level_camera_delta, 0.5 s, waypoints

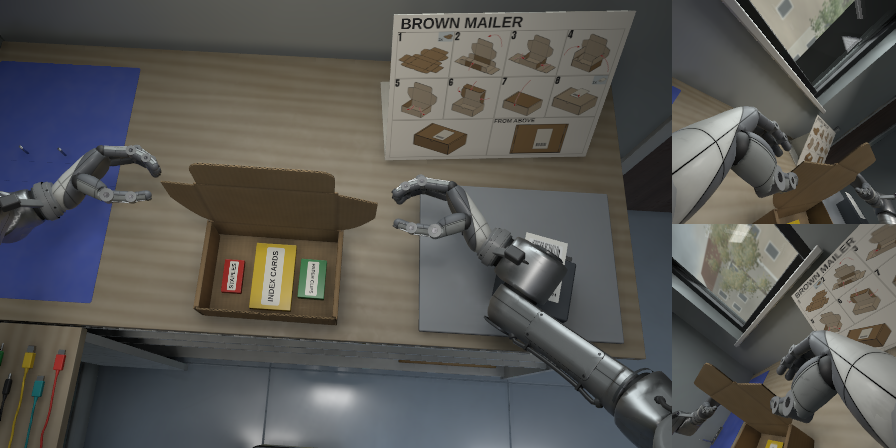R 111 831 317, -99 14 2, 2 0 100, 34, tips 14 26 134, 25 75 135, 7 76 135, -11 76 132. L -316 831 368, 98 14 -17, -17 0 -99, 34, tips 14 -26 134, 25 -75 135, 6 -76 135, -11 -77 131. Base. Camera 1882, 0 94 33, 100 0 0

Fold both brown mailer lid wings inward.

R454499503500506500501t500501500i500500500m500500500r500501500 L537500491500499500501t500500499m500500500r500500500 B500500500
